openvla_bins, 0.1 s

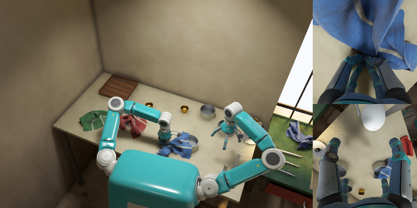R 377 183 1582, 0 71 71, -96 -20 20, 126, tips 0 -73 123, 72 0 123, 0 72 123, -72 0 123. L 50 240 1802, 0 71 70, 48 62 -62, 5, tips 0 7 125, 9 0 124, 0 -11 125, -10 0 125. Base. Camera 1460, 0 -71 -71

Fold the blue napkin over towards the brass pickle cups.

128 128 128 128 128 128 255 128 128 128 128 128 128 128 128 128 128 128 128 128 128 128 128 128 128 0 128 128 128 127 128 129 128 127 128 126 128 128 128 128 128
